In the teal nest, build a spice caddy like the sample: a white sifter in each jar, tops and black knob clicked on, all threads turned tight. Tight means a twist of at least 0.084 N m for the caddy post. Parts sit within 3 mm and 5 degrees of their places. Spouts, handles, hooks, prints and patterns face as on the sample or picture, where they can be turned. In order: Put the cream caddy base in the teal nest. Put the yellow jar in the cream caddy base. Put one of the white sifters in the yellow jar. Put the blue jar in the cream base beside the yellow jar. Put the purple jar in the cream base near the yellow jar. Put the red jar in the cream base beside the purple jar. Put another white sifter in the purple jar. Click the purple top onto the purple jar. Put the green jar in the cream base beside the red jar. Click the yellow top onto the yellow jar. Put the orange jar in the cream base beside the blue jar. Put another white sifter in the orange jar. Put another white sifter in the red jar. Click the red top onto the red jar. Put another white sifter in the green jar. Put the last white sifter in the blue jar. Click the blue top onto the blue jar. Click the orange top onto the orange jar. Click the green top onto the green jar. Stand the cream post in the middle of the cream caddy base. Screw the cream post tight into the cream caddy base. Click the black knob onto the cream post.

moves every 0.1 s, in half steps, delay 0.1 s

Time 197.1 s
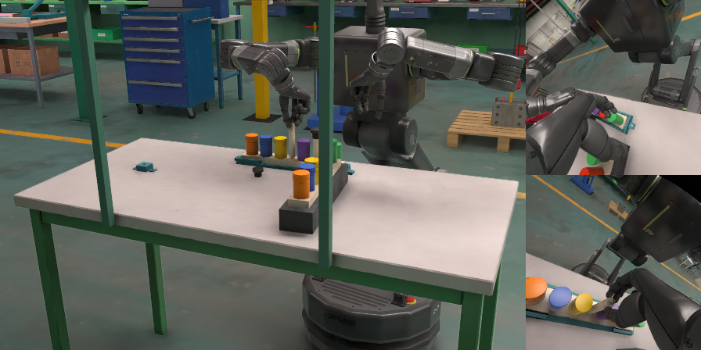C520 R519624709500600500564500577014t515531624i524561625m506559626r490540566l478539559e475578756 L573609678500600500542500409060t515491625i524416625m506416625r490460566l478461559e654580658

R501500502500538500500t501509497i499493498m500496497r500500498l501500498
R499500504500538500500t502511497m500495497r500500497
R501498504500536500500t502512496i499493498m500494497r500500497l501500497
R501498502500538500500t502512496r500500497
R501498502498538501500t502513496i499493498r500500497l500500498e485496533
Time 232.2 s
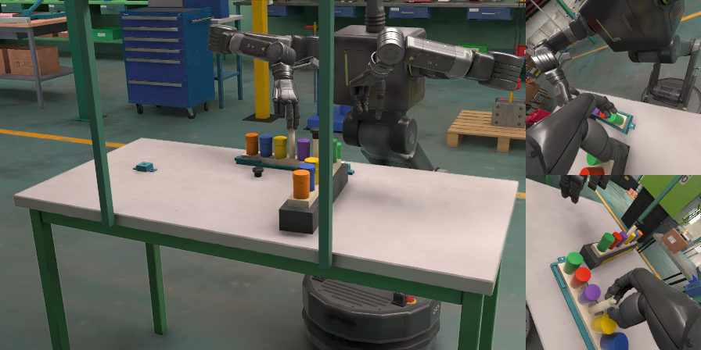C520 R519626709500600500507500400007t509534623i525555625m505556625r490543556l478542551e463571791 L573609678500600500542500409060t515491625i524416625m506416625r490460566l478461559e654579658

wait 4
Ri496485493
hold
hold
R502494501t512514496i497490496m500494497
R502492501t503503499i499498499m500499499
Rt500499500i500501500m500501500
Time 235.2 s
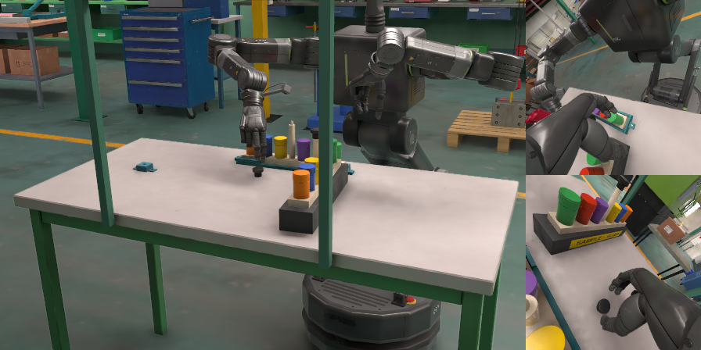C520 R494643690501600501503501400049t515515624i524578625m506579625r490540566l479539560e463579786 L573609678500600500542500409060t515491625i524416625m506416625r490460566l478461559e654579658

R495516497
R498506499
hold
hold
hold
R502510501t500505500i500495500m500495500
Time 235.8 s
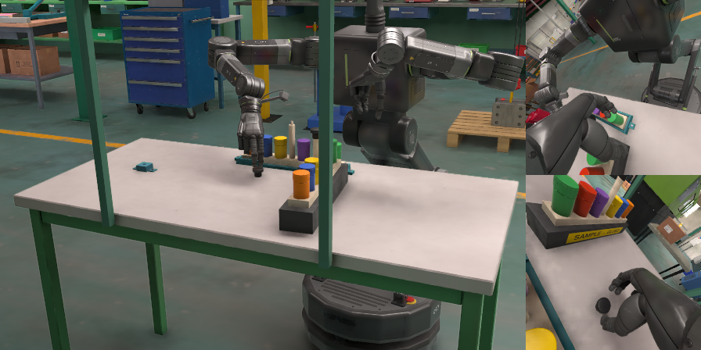C520 R493646689500600500503500400049t515515624i524578625m506579625r490540566l479539560e463581785 L573609678500600500542500409060t515491625i524416625m506416625r490460566l478461559e654579658

R502522501
R501530502i500495500m500495500
R500528500t500504500i500495500m500495500
R500520500i500495500m500495500
R501512502t500503500i500495500m500495500
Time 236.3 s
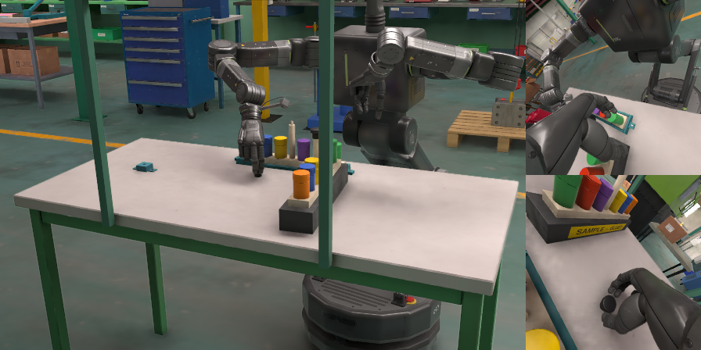C520 R493652689500600500503500400036t515521624i524571626m506571625r490540566l479539560e463584784 L573609678500600500542500409060t515491625i524416625m506416625r490460566l478461559e654579658

Rt500504500i500495500m500495500
Rt500504500i500495500m500495500
Rt500499500i500497500m500495500
Rt500504499i499498499m500499499
Rt501513497i499495498m500497498r500500498l500501498
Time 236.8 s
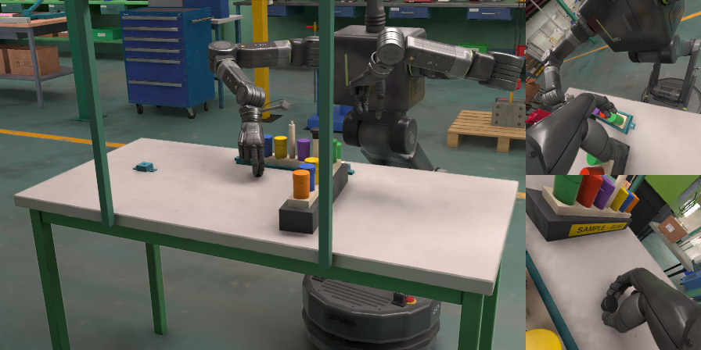C520 R493653689500600500503500400029t515522624i524565626m506565626r490540566l479539560e463585784 L573609678500600500542500409060t515491625i524416625m506416625r490460566l478461559e654579658

Rt502520495i499493498m500494497r500500497l501500497
Ri499491497m500492497l501501497
Rt501518496r500500497l501501497
R501490502i499490497m499491497r500500497
R501482502r500500497l500500498
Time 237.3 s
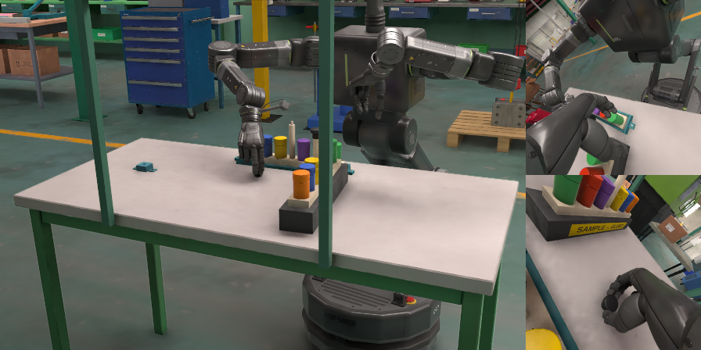C520 R493654689500600500503500400026t515525624i524565625m507566625r490540562l479540556e463585784 L573609678500600500542500409060t515491625i524416625m506416625r490460566l478461559e654579658

R503468503r500500497l500500498
R508454506e500476506
R516440512t502518495m500492497r500501497l500501498e500468508
R524430518e499464517
R534422526499500498500e501464516
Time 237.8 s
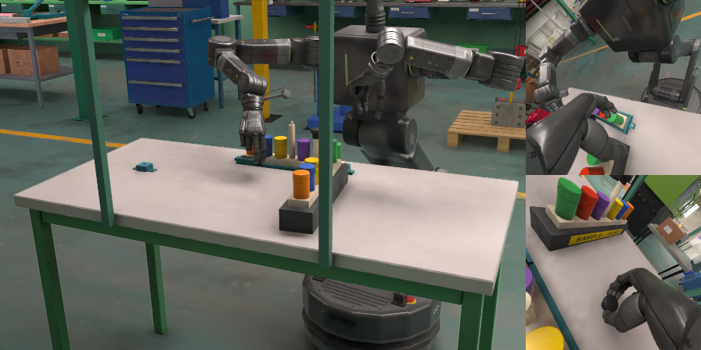C520 R495643691499600500503500400026t515525624i524565625m506565625r491541558l479541552e463581786 L573609678500600500542500409060t515491625i524416625m506416625r490460566l478461559e654579658

R542418532r499501499l500501499
R550420538
R556424542
R556434544r500502499
R558442544
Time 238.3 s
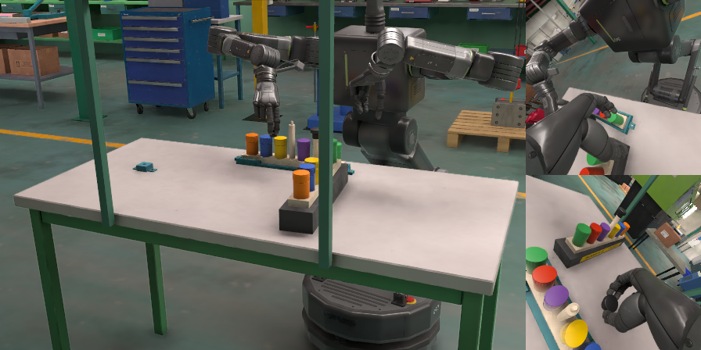C520 R506624699500600500503500400026t515525624i524565625m506566625r490542556l478542551e463572791 L573609678500600500542500409060t515491625i524416625m506416625r490460566l478461559e654579658

R553454539e505468509
R545466535
R534478526
R526490520
R518496512
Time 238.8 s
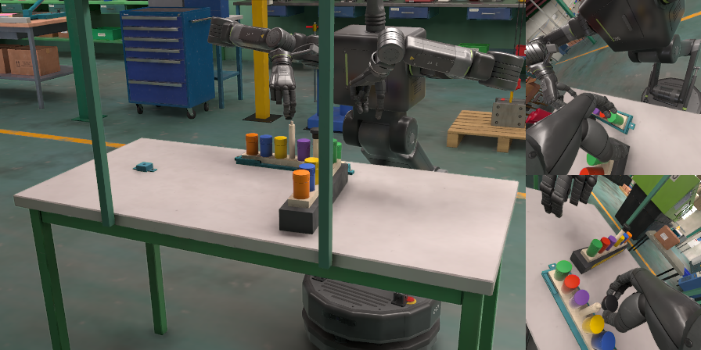C520 R517615708500600500503500400026t515525624i524565625m506566625r490543556l478542551e464565793 L573609678500600500542500409060t515491625i524416625m506416625r490460566l478461559e654579658

R510500507
hold
R501498504
hold
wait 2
R501500502t503527491i497486496m500488495
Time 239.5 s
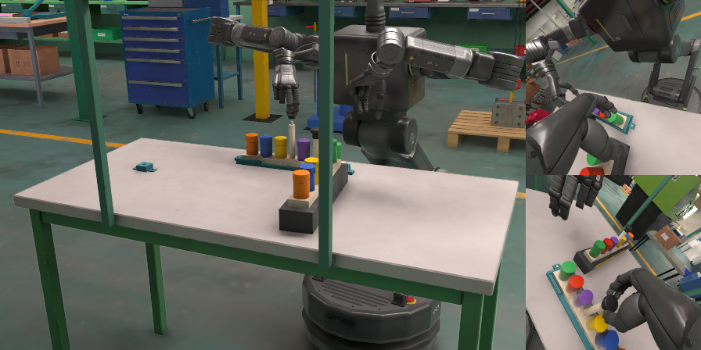C520 R519615709500600500503500400026t515525624i524565625m506566625r490543556l478542551e464565792 L573609678500600500542500409060t515491625i524416625m506416625r490460566l478461559e654579658

R500504500t504533487i497483494m499485493
R500506500t504534487i497482494m499483493
R501508502t504534487i497481494
R501508502
R501510502
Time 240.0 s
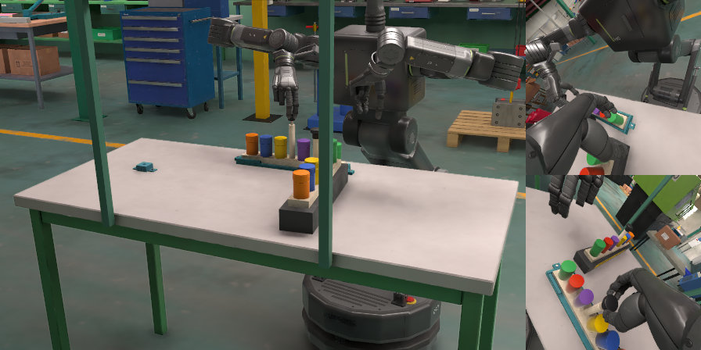C520 R519616709500600500503500400024t515526624i524565625m505565625r490543556l478542551e464565792 L573609678500600500542500409060t515491625i524416625m506416625r490460566l478461559e654579658

R502510501
R502512501
R501512502
R501512502
R501514502
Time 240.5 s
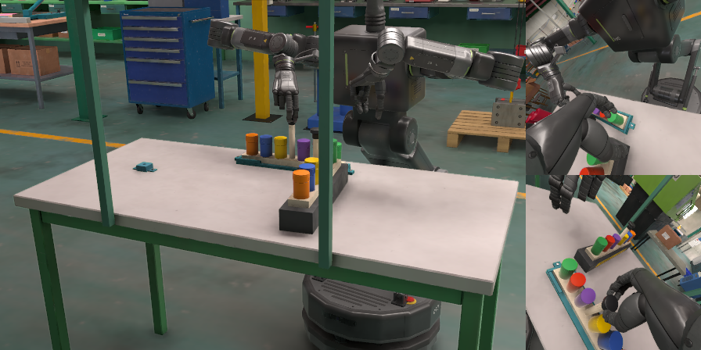C520 R519619709500600500503500400025t515525624i523565626m505565625r490543556l478542551e464567791 L573609678500600500542500409060t515491625i524416625m506416625r490460566l478461559e654579658

R501518502
R501524502501500502500
R499528502
hold
hold
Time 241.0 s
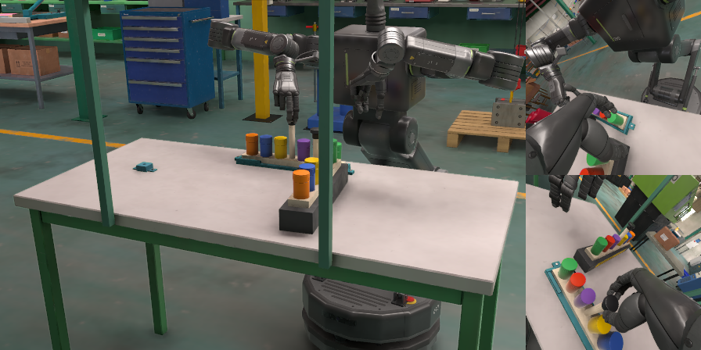C520 R519620709499600498503498400025t515525624i523565625m505564625r490543556l478542551e464568791 L573609679500600500542500409060t515491625i524416625m506416625r490460566l478461559e654579658

R499510502504500499500t503527491i498486495m500488495
R499498504t501509498i500495499m500496499
R499496502t500499500i500501500m500501500
Rt500499500
R501496504t500499500i499502500m500501500
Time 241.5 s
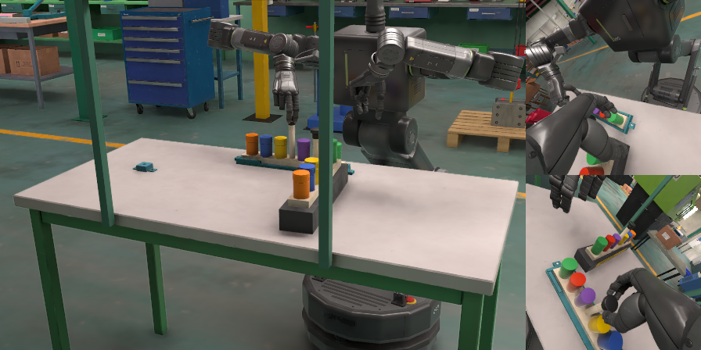C520 R519620709500600500503500400028t515523624i524566626m505566625r490543556l478542551e464568791 L573609678500600500542500409060t515491625i524416625m506416625r490460566l478461559e654579658

R501494504t500498500i500502500m500502500
R499490502t500495500i500506500m500505500r500499501l500499501
R497484503t500491500i500511500m501512500r500499502l500500503e502486508
R492474508t500488500i500515500m501516500r500498506l500499504
R487462514r500499504
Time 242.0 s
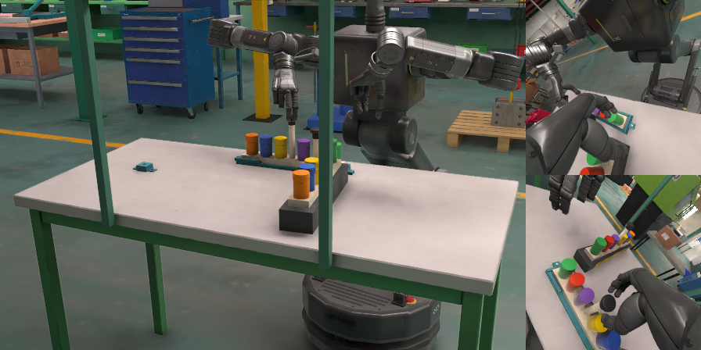C520 R518618709500600500503500400045t515516624i523576626m506576625r490542558l478542553e464566792 L573609678500600500542500409060t515491625i524416625m506416625r490460566l478461559e654579658

R475454522r500499507l501497504
R463446529r500499505l501498503
R451444539r500499503l501499503
R442446544r500500501
R438454547r500500501
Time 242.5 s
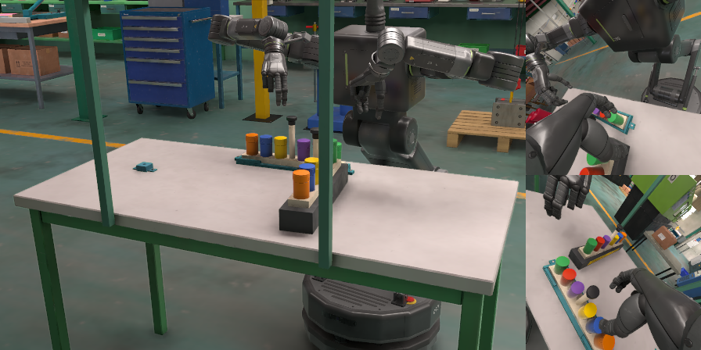C520 R509605716500600500503500400061t515509624i524584626m506585625r490540565l479539558e464565803 L573609678500600500542500409060t515491625i524416625m506416625r490460566l478461559e654579658

R442460545l500500501
R449468539
R459478532
R472486520
R483490513
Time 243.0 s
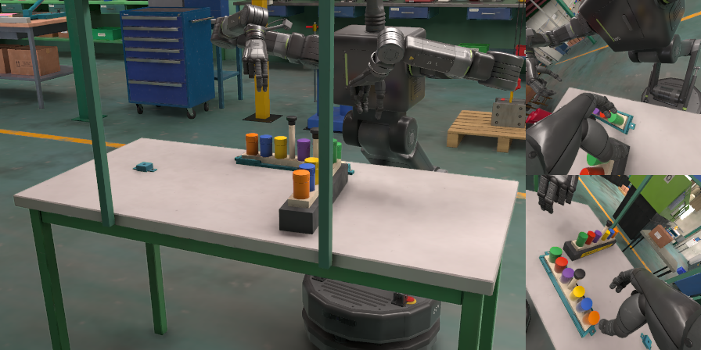C520 R497598725500600500503500400061t515509624i524584626m506585625r490540566l479539560e465569819 L573609678500600500542500409060t515491625i524416625m506416625r490460566l478461559e654579658

hold
hold
hold
hold
hold
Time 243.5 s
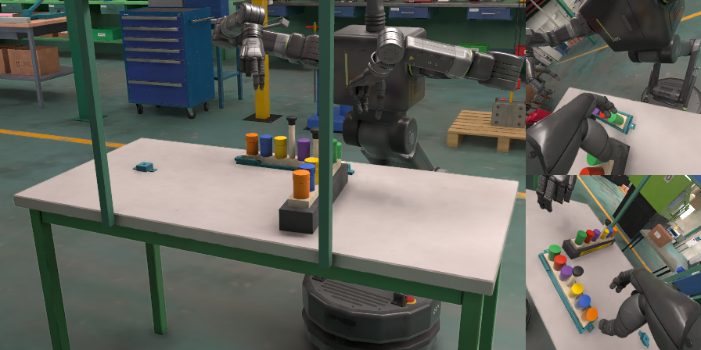C520 R494597726500600500503500400061t515509624i524584626m506585625r490540566l479539560e465570821 L573609678500600500542500409060t515491625i524416625m506416625r490460566l478461559e654579658

hold
hold
hold
hold
hold
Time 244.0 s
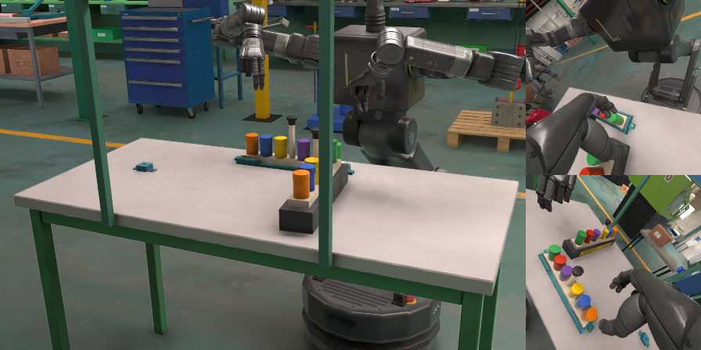C520 R494597726500600500503500400061t515509624i524584626m506585625r490540566l479539560e465570821 L573609678500600500542500409060t515491625i524416625m506416625r490460566l478461559e654579658

done
